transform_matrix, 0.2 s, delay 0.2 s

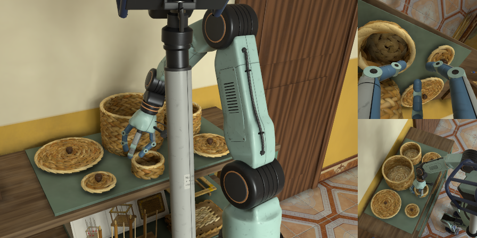R 360 186 96, -1 37 -93, 0 93 37, 41, tips 0 -33 146, 23 13 146, -23 13 146. Base. Camera -634 481 717, 82 -38 -43, -40 -91 4
matrix: -1.000 0.002 -0.008 0.360 -0.002 0.929 0.370 0.186 0.008 0.370 -0.929 0.096; gripper: 0.041; thumb: 0.000 -0.033 0.146; index: 0.023 0.013 0.146; middle: -0.023 0.013 0.146
base: 0.000 0.000 0.000

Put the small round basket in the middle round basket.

matrix: -1.000 0.001 -0.006 0.360 -0.002 0.928 0.372 0.187 0.006 0.372 -0.928 0.085; gripper: 0.020; thumb: 0.000 -0.018 0.147; index: 0.012 0.007 0.146; middle: -0.012 0.007 0.146
